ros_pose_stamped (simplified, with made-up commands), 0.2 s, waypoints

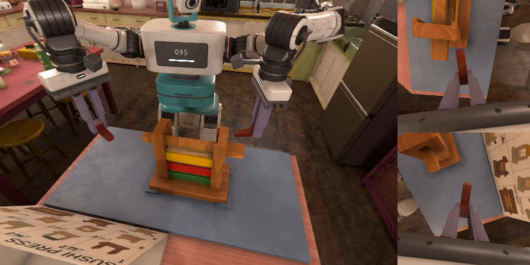R 517 -171 238, 0 0 -100, 82 -57 0, 18. L 464 264 221, -1 -1 -100, -99 -14 1, 18. Base. Camera 898 137 582, -74 -6 -67, -10 100 2
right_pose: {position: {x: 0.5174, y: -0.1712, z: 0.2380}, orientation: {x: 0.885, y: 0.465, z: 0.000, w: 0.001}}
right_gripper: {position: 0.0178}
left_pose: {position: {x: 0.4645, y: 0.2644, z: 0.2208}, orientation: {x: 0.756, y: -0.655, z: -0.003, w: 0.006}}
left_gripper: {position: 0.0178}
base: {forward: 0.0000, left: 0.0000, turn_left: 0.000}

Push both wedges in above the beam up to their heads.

right_pose: {position: {x: 0.5049, y: -0.1313, z: 0.2321}, orientation: {x: 0.823, y: 0.568, z: 0.001, w: 0.001}}
right_gripper: {position: 0.0087}
left_pose: {position: {x: 0.5059, y: 0.2544, z: 0.2194}, orientation: {x: 0.700, y: -0.714, z: -0.001, w: 0.000}}
left_gripper: {position: 0.0082}
